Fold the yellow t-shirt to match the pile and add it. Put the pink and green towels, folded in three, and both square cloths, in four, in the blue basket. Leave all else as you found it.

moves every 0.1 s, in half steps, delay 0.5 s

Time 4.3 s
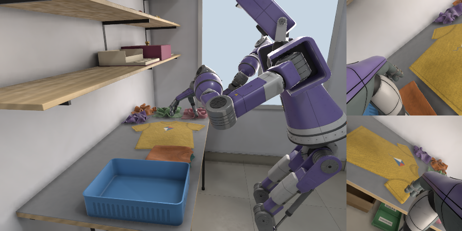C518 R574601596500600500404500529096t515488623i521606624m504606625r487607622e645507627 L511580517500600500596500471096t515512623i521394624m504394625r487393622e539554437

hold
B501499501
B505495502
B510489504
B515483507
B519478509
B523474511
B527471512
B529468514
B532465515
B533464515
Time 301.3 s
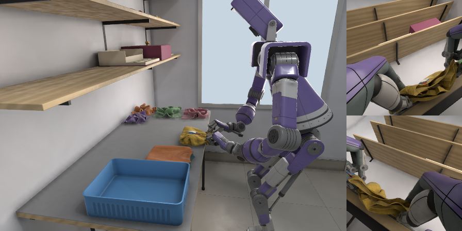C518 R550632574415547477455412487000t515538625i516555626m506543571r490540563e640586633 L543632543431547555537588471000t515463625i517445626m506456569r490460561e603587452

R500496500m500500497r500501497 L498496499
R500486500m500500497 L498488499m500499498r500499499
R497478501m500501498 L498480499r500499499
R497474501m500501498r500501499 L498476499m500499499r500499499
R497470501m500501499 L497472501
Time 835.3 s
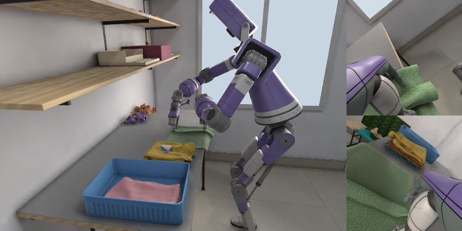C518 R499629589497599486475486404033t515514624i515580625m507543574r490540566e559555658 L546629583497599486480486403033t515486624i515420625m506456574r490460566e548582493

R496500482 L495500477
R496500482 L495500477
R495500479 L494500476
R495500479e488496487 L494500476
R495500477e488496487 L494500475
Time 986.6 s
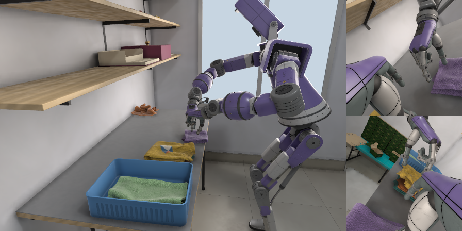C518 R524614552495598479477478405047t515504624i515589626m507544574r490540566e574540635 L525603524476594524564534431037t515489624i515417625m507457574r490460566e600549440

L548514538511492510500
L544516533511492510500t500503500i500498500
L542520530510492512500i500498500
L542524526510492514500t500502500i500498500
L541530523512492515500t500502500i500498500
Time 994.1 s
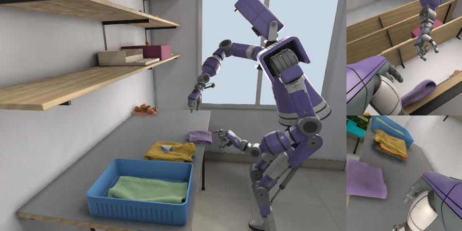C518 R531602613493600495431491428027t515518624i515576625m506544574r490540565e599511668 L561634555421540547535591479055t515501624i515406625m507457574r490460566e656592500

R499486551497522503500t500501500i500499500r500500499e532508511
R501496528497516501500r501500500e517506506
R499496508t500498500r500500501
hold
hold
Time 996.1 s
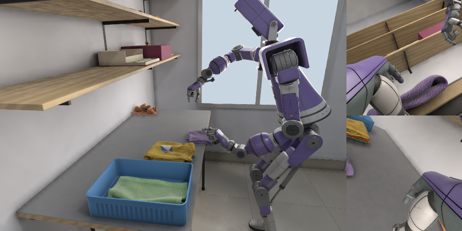C518 R531597642488599493413486454027t515517624i515576625m506544574r490540566e620519679 L544631560416529546525596486053t515500625i515408625m506457574r490460566e641598506

L500496500496500492500t500495500i500506500
L500496500496500492500t500495500i500506500
L500498500496500492500t500493500i500505500
L500500500494500492500t500490500i500505500
L500502500494500492500t500494500i500505500
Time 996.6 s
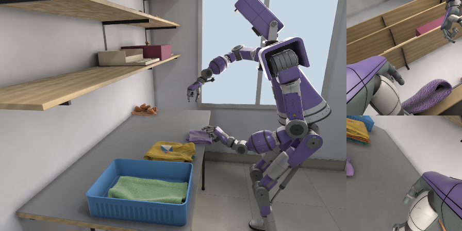C518 R531597642488599493413486454027t515517624i515576625m506544574r490540566e620519679 L544629560418536545532593482043t515494624i515415625m506457574r490459566e645596504

L503502499496500492500t500492500i500505500
L503504499496500492500i500505500
L500504500496500492500t500497500i500505500
L500506500494500492500t500496500i500505500
L501506498494500492500t500496500i500505500
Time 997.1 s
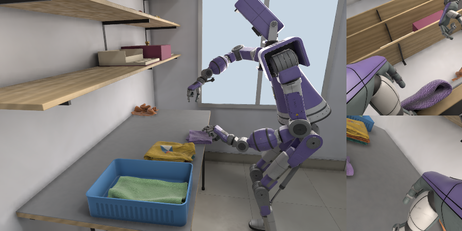C518 R531597642488599493413486454027t515517624i515576625m506544574r490540566e620519679 L544629560421544543539590478029t515484624i515423625m506457574r490460566e648595502

L503504499494500492500t500493500i500505500
L503504499496500492500t500495500i500505500
L502504501496500492500t500495500i500505500
L502506501t500496500i500505500
L503504499t500495500i500504500
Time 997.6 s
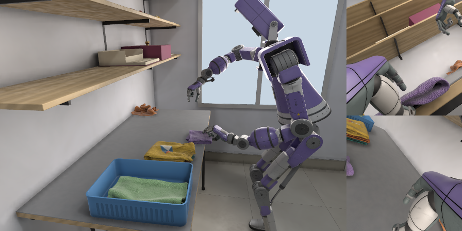C518 R531597642488599493413486454027t515517624i515576625m506544574r490540566e620519679 L544630560425552541545586475019t515478624i515430625m506457574r490460566e649595501

Lt500499500i500502500
Lt501490497i502510497m500500499r500500498
Lt501482494i503519493m500500497r500500497
Lt502478492i504522491
Lm500500497r500500497
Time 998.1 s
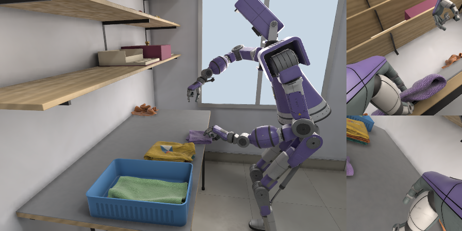C518 R531597642488599493413486454027t515517624i515576625m506544574r490540566e620519679 L545632560428557539550582472008t515470625i515437626m506457574r490460566e650594500

Lm500500497r500500497
Lm500500497
Lt500482493m500500497r500500497
Li497519491m500500497
Lm500500497r500499497
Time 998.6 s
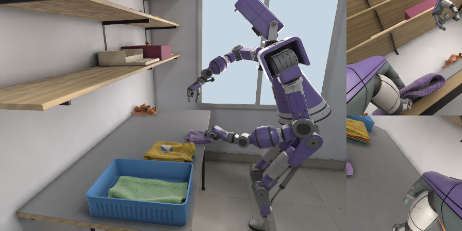C518 R531597642488599493413486454027t515517624i515576625m506544574r490540566e620519679 L545632559428557539550582472000t517464623i520443625m506457571r490460563e650594500

Lm500500497r500499497
Lm500500497
L497492501i499520491m500499498r500499498
L496480501499500497500
L496472501t501482493m500499499r500498499
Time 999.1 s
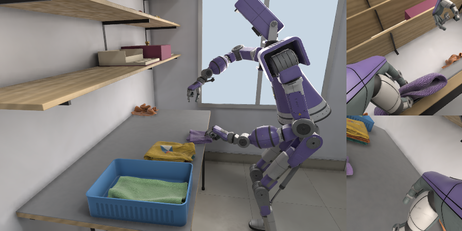C518 R531597642488599493413486454027t515517624i515576625m506544574r490540566e620519679 L545632559428557539550582473000t518463623i522443625m506457567r490459559e650594501

L495470502r500499500
L493466502
L491464501
L490464503501502498500
L490462503
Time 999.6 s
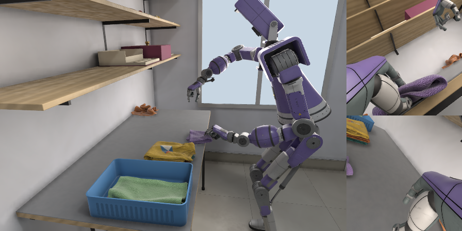C518 R531597642488599493413486454027t515517624i515576625m506544574r490540566e620519679 L545629559429558539551581472000t515463623i518443625m506456563r490458556e651594500

L488460504498500499500
L483458505498500499500
L478454507499500497500
L476452508
L471452509
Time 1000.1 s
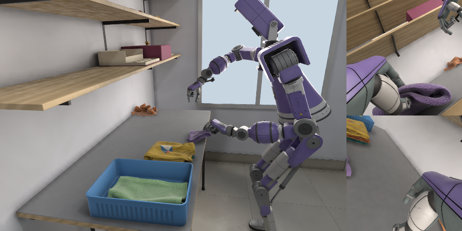C518 R531597642488599493413486454027t515517624i515576625m506544574r490540566e620519679 L543620560430559540552581472000t514463623i517443625m506455563r490457556e650594497

L467450509498500499500
L469452510499500497500
L469452510499500497500
L466452511
L464454511
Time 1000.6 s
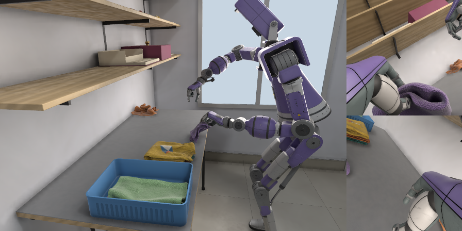C518 R531597642488599493413486454027t515517624i515576625m506544574r490540566e620519679 L537608562430560539553580471000t514463623i517443625m506455563r490457556e645595497

L462452512501500498500
L459452513499500497500
L457454512
L459456513498500499500
L462458512e435498504
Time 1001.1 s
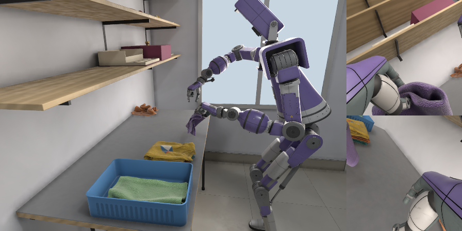C518 R531597642488599493413486454027t515517624i515576625m506544574r490540566e620519679 L529596565431562538554578470000t514463623i517443625m506455563r490457556e634598498

L464462512e432494495
L469470510501500498500e438490489
L475474506499500497500e447488487
L488484504e469492491
hold
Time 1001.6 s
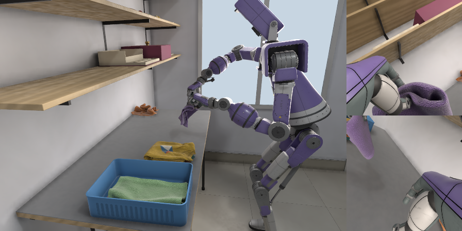C518 R531597642488599493413486454027t515517624i515576625m506544574r490540566e620519679 L518583568432563538555577469000t514463623i517443625m506455563r490457556e617599500

hold
L500498500
hold
hold
hold
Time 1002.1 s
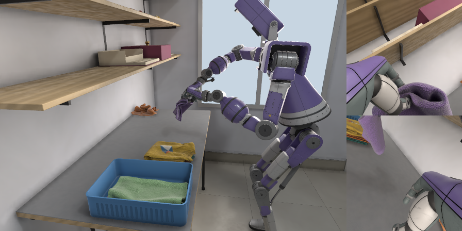C518 R531597642488599493413486454027t515517624i515576625m506544574r490540566e620519679 L511577570433565537557576468000t514463623i517443625m506455563r490457556e607597498

hold
hold
hold
hold
hold
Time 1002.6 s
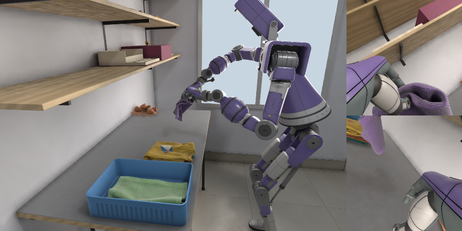C518 R531597642488599493413486454027t515517624i515576625m506544574r490540566e620519679 L511577570433565537556576469000t514463623i517443625m506455563r490457556e606597498

hold
hold
hold
hold
hold
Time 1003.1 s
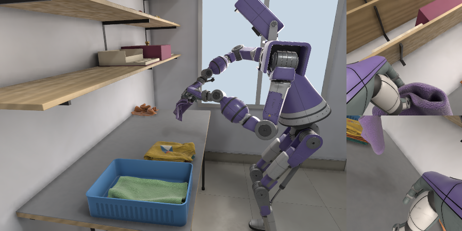C518 R531597642488599493413486454027t515517624i515576625m506544574r490540566e620519679 L511577570433565537556576468000t514463623i517443625m506455563r490457556e607597498

hold
hold
hold
hold
hold
